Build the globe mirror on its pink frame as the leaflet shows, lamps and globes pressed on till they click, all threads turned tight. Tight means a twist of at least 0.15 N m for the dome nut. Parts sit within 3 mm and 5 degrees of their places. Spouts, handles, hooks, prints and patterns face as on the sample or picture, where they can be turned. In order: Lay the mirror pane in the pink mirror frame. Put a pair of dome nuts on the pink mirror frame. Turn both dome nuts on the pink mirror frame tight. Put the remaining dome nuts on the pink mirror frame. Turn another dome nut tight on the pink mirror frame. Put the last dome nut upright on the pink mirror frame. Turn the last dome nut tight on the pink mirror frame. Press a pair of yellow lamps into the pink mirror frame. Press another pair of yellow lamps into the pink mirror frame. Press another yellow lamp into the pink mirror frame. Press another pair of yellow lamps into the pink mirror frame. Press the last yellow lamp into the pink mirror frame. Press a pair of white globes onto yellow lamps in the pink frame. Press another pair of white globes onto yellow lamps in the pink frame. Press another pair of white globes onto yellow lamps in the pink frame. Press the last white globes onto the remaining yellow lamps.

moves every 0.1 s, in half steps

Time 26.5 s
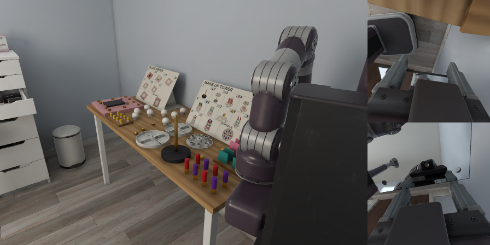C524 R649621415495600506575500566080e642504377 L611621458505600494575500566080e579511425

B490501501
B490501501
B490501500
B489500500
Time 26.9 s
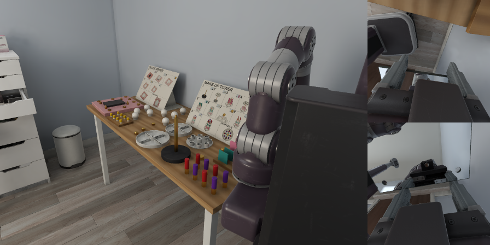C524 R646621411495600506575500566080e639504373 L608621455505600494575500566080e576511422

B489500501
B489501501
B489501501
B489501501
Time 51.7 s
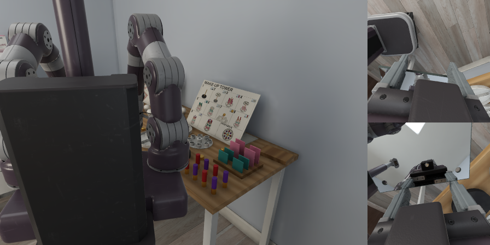C524 R449621469492600500506500600080e471504437 L391621472508600500505500600080e392511426

B505501501
B503501500
hold
B501500500
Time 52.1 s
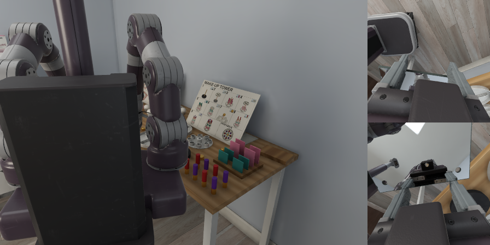C524 R448621470492600500506500600080e471504439 L390621473508600500505500600080e392511427

B502500501
B503500501
B504501500
B506501500
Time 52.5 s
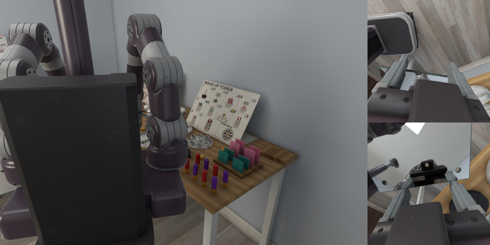C524 R448621471492600500506500600080e470504440 L390621474508600500505500600080e391511429

B507502501
B508502501
B509502501
B510502501
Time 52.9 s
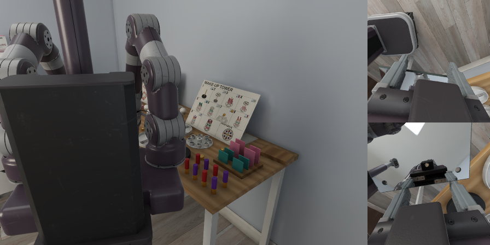C524 R446621474492600500506500600080e468504443 L388621477508600500505500600080e390511432

B510502501
B511502501
B511502502
B510502502
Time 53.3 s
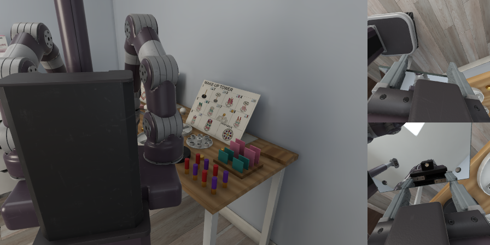C524 R444621478492600500505500600080e466504447 L386621481508600500505500600080e388511436

B509502501
B508502501
B508502501
B507501501
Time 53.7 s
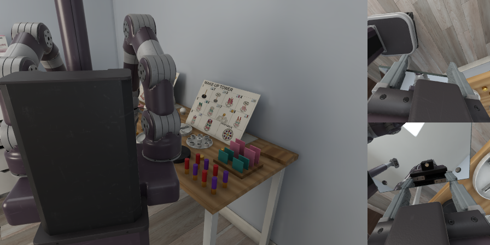C524 R442621482492600500505500600080e465504451 L384621484508600500504500600080e386511439

B505501500
B503501500
hold
hold
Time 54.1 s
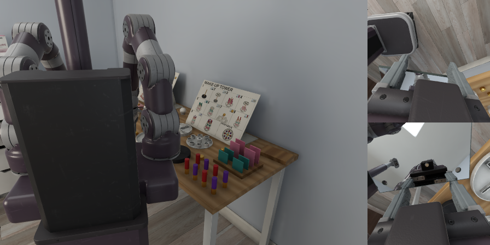C524 R441621483492600500505500600080e464504452 L383621486508600500504500600080e385511440

B501500500
B503500500
B505501501
B506501501
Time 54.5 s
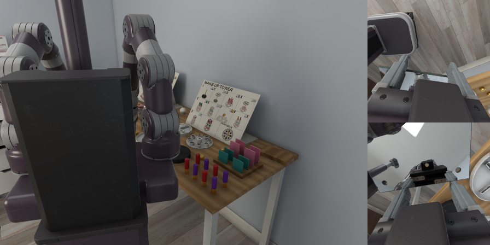C524 R441621484492600500505500600080e463504453 L383621487508600500504500600080e385511441

B507501501
B508502501
B509502501
B510502501
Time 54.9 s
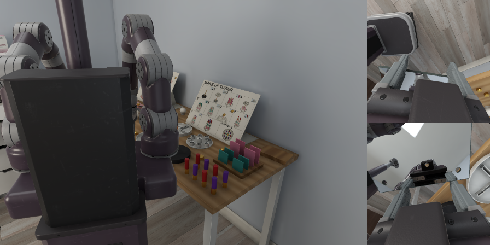C524 R439621487492600500504500600080e462504456 L381621490508600500504500600080e383511444

B510502501
B510502501
B511502501
B511502501
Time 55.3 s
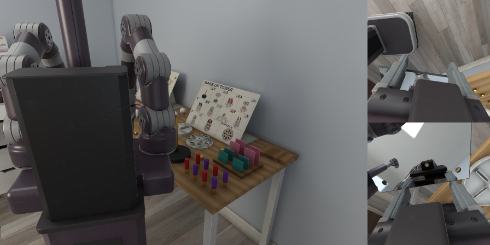C524 R437621491492600500504500600080e460504460 L379621493508600500503500600080e381511448

B510502501
B508502501
B507502501
B506501501
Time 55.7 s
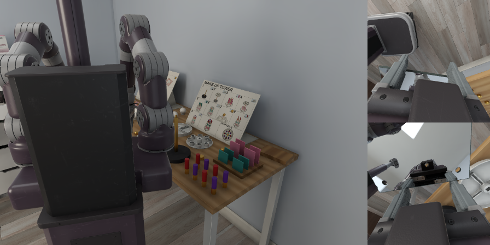C524 R435621495492600500504500600080e458504464 L377621497508600500503500600080e379511451

B505501501
B504501501
hold
hold
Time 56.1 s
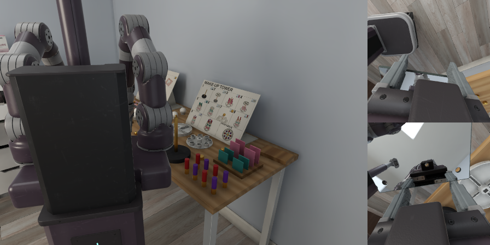C524 R434621497492600500504500600080e457504465 L376621498508600500503500600080e379511452

B501500500
B503500500
B505501500
B506501500
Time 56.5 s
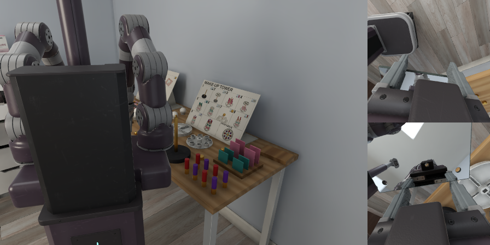C524 R434621497492600500504500600080e457504466 L376620499508600500503500600080e378511453

B507502501
B508502501
B509502501
B509502501
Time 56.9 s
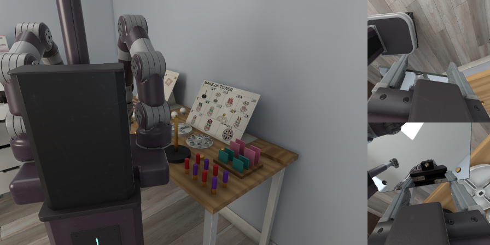C524 R432621500492600500503500600080e455504470 L374621502508600500503500600080e377511456

B510502501
B510502501
B511502502
B510502502
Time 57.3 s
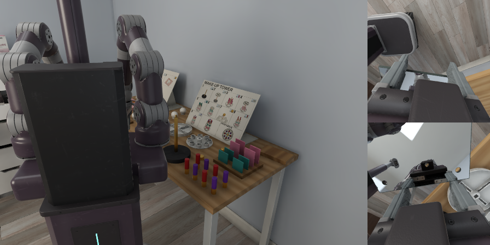C524 R430621504492600500503500600080e453504474 L372621506508600500502500600080e375511460

B509502501
B509502501
B508502501
B507501501
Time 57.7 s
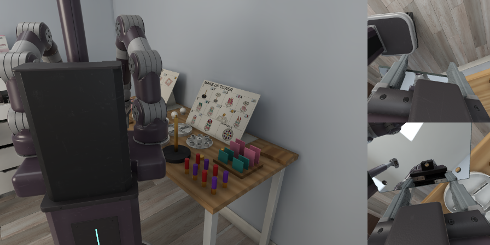C524 R428621508492600500503500600080e451504477 L370621509508600500502500600080e373511463

B505501500
B504501500
hold
hold
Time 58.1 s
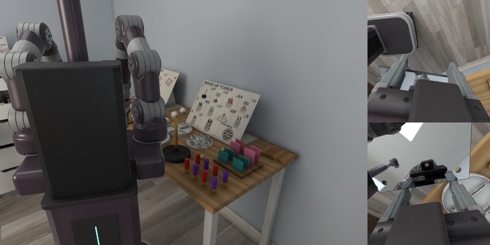C524 R427621509492600500502500600080e450504479 L369621511508600500502500600080e372511465

B501500500
B503500500
B504501501
B505501501
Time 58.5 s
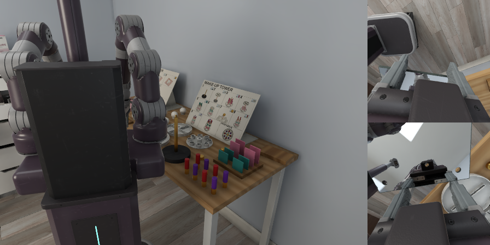C524 R427621510492600500502500600080e450504480 L368621511508600500502500600080e371511466

B507501501
B508502501
B509502501
B510502501
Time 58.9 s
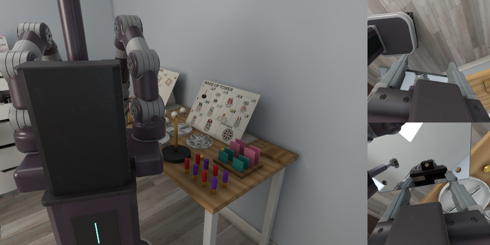C524 R425621513492600500502500600080e448504483 L367621514508600500502500600080e370511468

B511502501
B510502501
B510502501
B510502501
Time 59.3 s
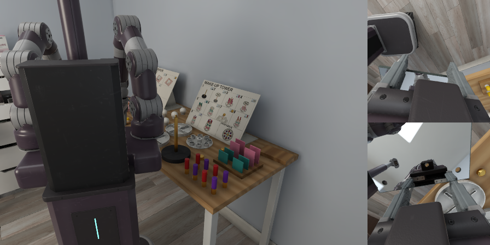C524 R423621517492600500502500600080e446504487 L364621518508600500501500600080e368511472

B510502501
B509502501
B508502501
B506501501
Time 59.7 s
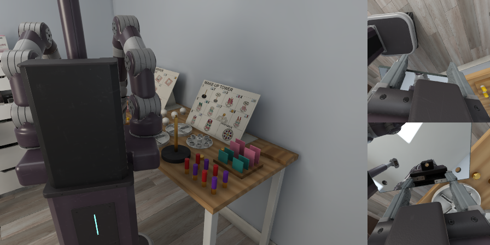C524 R421621521492600500501500600080e444504490 L362621521508600500501500600080e366511476

B505501501
B504501501
hold
hold
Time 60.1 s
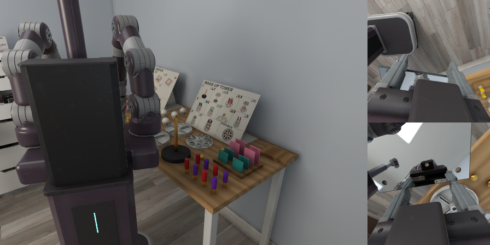C524 R420621522492600500501500600080e443504492 L361621523508600500501500600080e365511477

B501500500
B503500500
B504501500
B506501500
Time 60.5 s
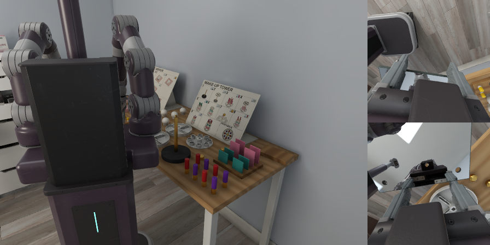C524 R419621523492600500501500600080e443504493 L361621523508600500501500600080e365511478

B507502501
B508502501
B509502501
B510502501
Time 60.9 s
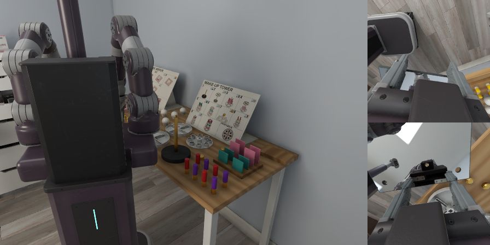C524 R417621526492600500501500600080e441504496 L359621526508600500500500600080e363511481

B510502501
B510502501
B510502502
B510502502
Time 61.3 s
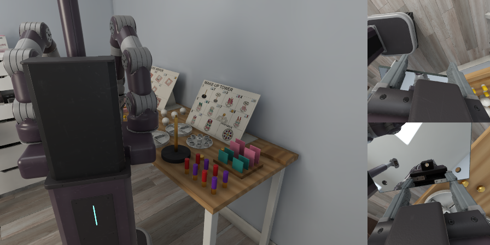C524 R415621530492600500501500600080e439504500 L357621530508600500500500600080e361511484

B510502501
B509502501
B508502501
B507501501
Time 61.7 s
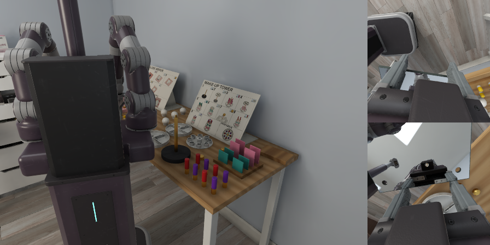C524 R413621534492600500500500600080e437504503 L355621533508600500500500600080e359511488

B505501500
B504501500
hold
hold
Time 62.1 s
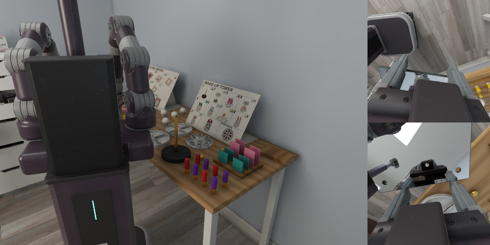C524 R412621535492600500500500600080e436504505 L354621535508600500500500600080e358511489

hold
B501500500
B502500500
B503500501
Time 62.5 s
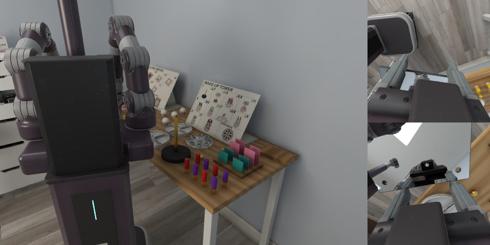C524 R412621535492600500500500600080e436504505 L354621535508600500500500600080e358511490

B503501501
B503501500
B504501500
B504501501
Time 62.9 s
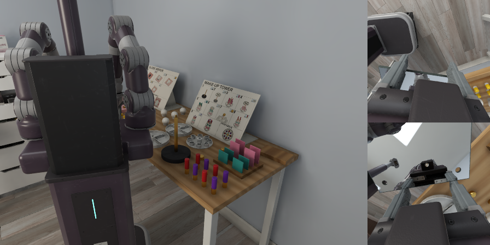C524 R411621537492600500500500600080e435504507 L353621536508600500500500600080e357511491

B505501501
B506501500
B507501500
B507501501
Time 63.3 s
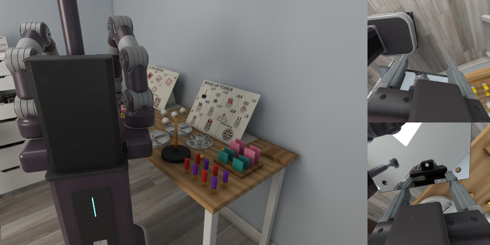C524 R410621539492600500500500600080e434504509 L352621538508600500499500600080e356511493

B507502501
B508502501
B508502501
B509502501
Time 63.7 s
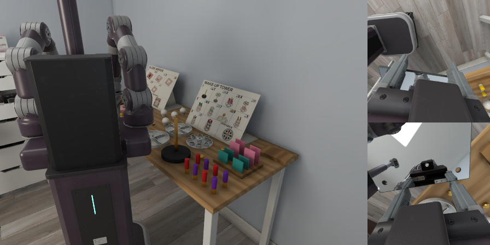C524 R408621542492600500500500600080e433504512 L350621541508600500499500600080e354511496

B510502501
B510502501
B510502502
B511502502
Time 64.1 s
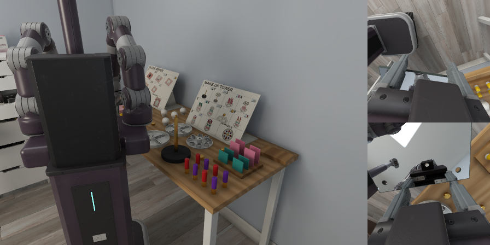C524 R406621545492600500499500600080e430504516 L348621544508600500499500600080e352511499

B512502501
B512503501
B512503501
B513503502
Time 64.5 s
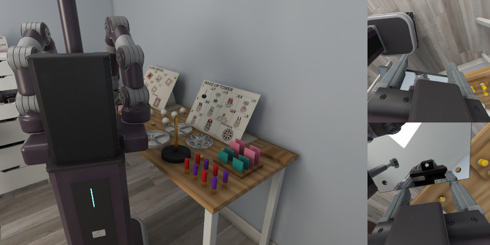C524 R403621550492600500499500600080e428504520 L345621549508600500498500600080e350511504

B513502502
B514503502
B514503501
B515503501
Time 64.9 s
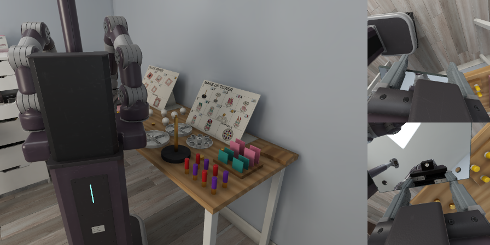C524 R400621555492600500498500600080e425504526 L342621554508600500498500600080e347511509

B515503502
B515503502
B515503502
B516503502
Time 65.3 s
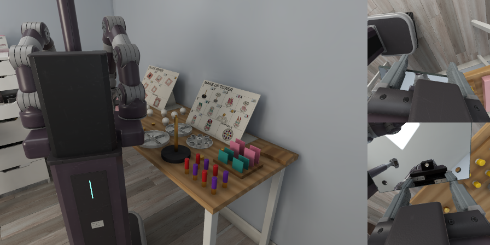C524 R396621561492600500498500600080e421504531 L338621559508600501497500600080e344511514

B516503502
B516504502
B517504502
B517504502
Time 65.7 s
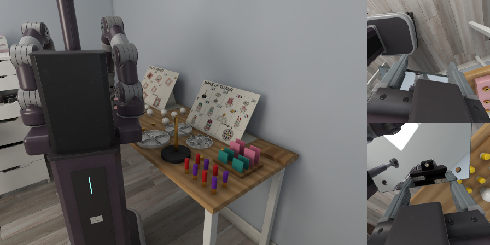C524 R392621567492600500497500600080e417504538 L334621565508600501497500600080e340511520

B517503502
B517503502
B518503502
B518504502
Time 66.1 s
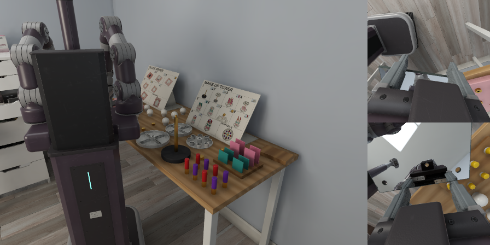C524 R389621574492600500497500600080e414504544 L330621571508600501496500600080e336511526

B518504502
B518504502
B518504502
B518504502
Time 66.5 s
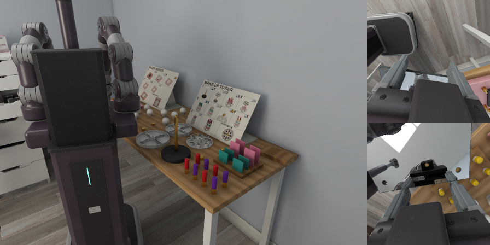C524 R384621580492600500496500600080e409504551 L326621578508600501495500600080e332511532

B518503502
B518503502
B518504502
B518504502
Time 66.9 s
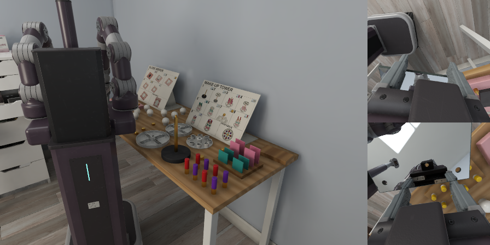C524 R380621587492600499495500600080e405504558 L322621584508600501495500600080e328511539

B518504502
B518504502
B518504502
B518503502
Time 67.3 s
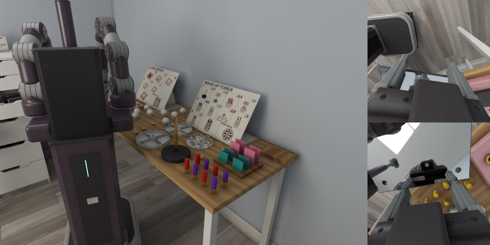C524 R375621594492600499495500600080e401504565 L317621590508600501494500600080e324511545

B517503502
B517504502
B517504502
B518504502
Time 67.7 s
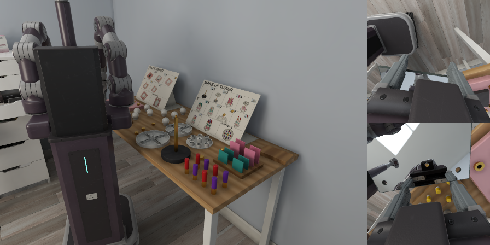C524 R371621600492600499494500600080e397504572 L313621597508600501494500600080e320511551

B517503502
B517503502
B517503502
B517504502
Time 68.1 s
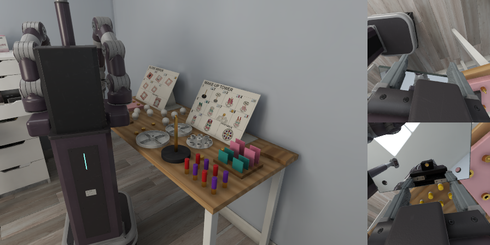C524 R367621607492600499494500600080e393504578 L309621603508600501493500600080e316511557

B516504502
B515504502
B515503502
B515503502
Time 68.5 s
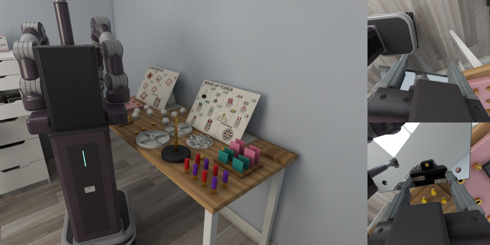C524 R362621612492600499493500600080e389504584 L304621608508600501493500600080e312511563

B515503502
B515503501
B515503501
B514503502
